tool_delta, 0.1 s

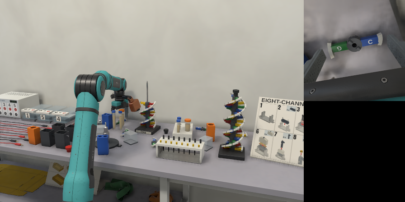R -213 556 1715, 0 100 0, 60 0 80, 109. Base. Camera 590, 0 25 97, 100 1 0

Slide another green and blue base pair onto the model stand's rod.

R500500516 B500500500
